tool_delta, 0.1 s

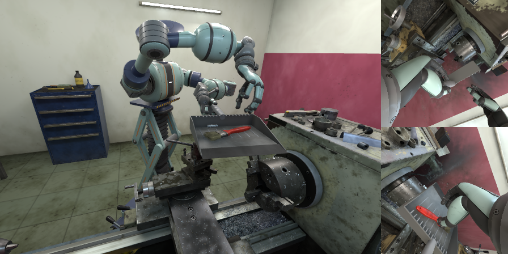R 184 160 567, -31 93 -17, 37 -5 -93, 38, tips 15 21 124, 24 72 125, 6 74 125, -10 40 65. L 110 207 711, 18 -34 -92, -6 -94 34, 19, tips 16 -30 124, 24 -64 125, 6 -65 125, -10 -43 55. Camera 578, 1 39 92, 100 -3 0

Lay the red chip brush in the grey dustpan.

R494486495489511504501t500500500i500500500m500500500r500500500 L500502501498500500485t505463481i497515495m499518492r500500500
